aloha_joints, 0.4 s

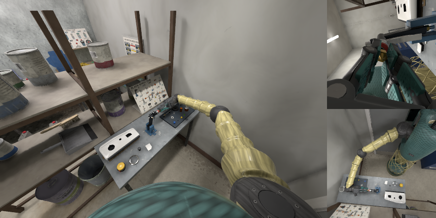R joints 67 38 94 51 -13 -103 -172, 808 -237 158, -47 88 0, -42 -22 -88, 14. Torso joints 762. Base. Head -19 42. Camera 130 -28 801, 70 -24 -67, -32 -95 0
[1.163, 0.659, 1.644, 0.883, -0.223, -1.806, -3.001, 0.12, 0.762, 0.000, 0.000, 0.000, -0.330, 0.731]

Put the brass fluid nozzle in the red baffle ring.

[1.127, 0.666, 1.715, 0.923, -0.262, -1.785, -3.002, 0.00, 0.762, 0.000, 0.000, 0.000, -0.330, 0.730]
